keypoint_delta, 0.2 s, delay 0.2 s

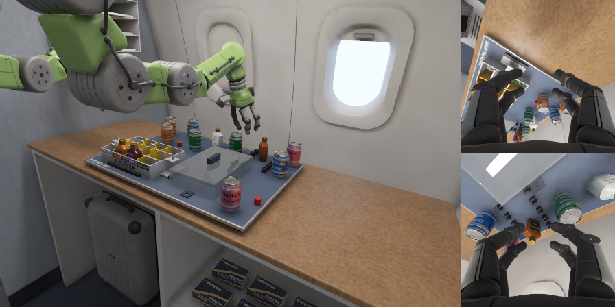R 76 278 945, 28 95 14, -47 1 88, 42, tips 18 -29 146, 18 29 146, -18 28 147, -18 -28 147. L -462 247 1047, 17 98 1, -5 0 100, 51, tips 18 33 147, 18 -33 147, -18 -32 147, -18 33 147. Base. Camera 435, 2 38 93, 100 -5 0

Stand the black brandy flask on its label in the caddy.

R564500512502499511502499501t500500500i500500500m500500500r500500500 L500500500500500504501500495t500500500i500500500m500500500r500500500 B500500500
